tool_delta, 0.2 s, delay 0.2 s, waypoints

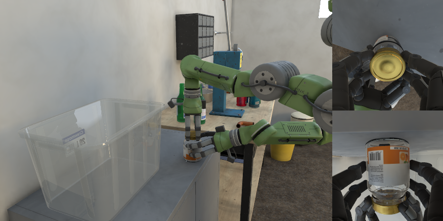R 95 412 883, -86 34 38, -41 0 -91, 62, tips 18 -38 146, 18 40 146, -18 40 147, -18 -40 146. L 88 366 885, 0 100 0, 7 0 100, 42, tips 18 29 146, 18 -29 146, -18 -30 146, -18 30 146. Camera 469, -1 29 96, 100 4 0

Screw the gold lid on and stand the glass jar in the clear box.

R500500500499499499486t500504500i500494500m500493500r500506500 L500500501500500502485t498476492i506534487m506535485r506465487
